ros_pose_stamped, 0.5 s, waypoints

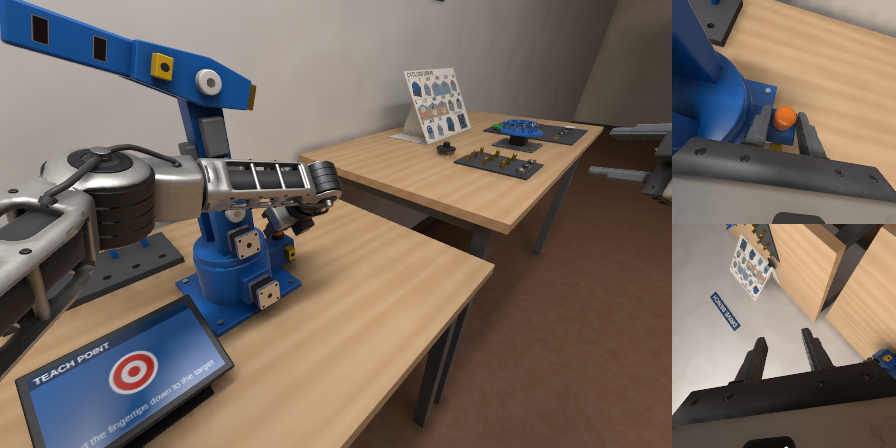R 641 -253 304, 86 45 -22, -38 29 -88, 48. L 639 295 94, 34 62 -71, 87 -49 -1, 35. Base. Head 15 30. Camera 127 23 431, 84 22 -50, 26 -97 0
right_pose: {position: {x: 0.6405, y: -0.2531, z: 0.3042}, orientation: {x: -0.563, y: 0.544, z: -0.198, w: 0.591}}
right_gripper: {position: 0.0478}
left_pose: {position: {x: 0.6393, y: 0.2953, z: 0.0938}, orientation: {x: -0.798, y: -0.467, z: -0.327, w: 0.195}}
left_gripper: {position: 0.0345}
base: {forward: 0.0000, left: 0.0000, turn_left: 0.000}
head: {pan: 0.262, tilt: 0.524}

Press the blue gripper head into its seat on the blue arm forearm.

right_pose: {position: {x: 0.6319, y: -0.2394, z: 0.2896}, orientation: {x: -0.600, y: 0.536, z: -0.165, w: 0.571}}
left_pose: {position: {x: 0.6366, y: 0.2905, z: 0.1096}, orientation: {x: -0.800, y: -0.464, z: -0.327, w: 0.192}}
left_gripper: {position: 0.0335}
base: {forward: 0.0000, left: 0.0001, turn_left: 0.000}
